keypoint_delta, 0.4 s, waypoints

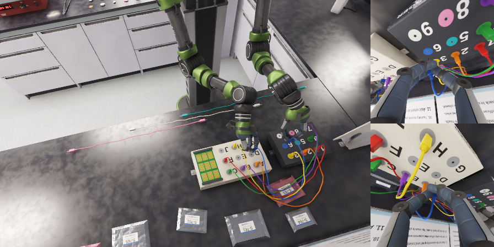R 234 811 351, 37 84 -39, 56 14 82, 0, tips 0 -6 144, 12 -2 144, -12 14 147. L 410 810 395, -3 85 -53, 95 -14 -28, 0, tips 0 6 144, 12 1 143, -12 -14 147. Base. Camera 920, -5 86 51, 100 6 0

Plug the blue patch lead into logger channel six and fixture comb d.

R500502500t500512495i500494497m500482492 L500502500500499500500500500t500490496i500504498m500519492 B500500500
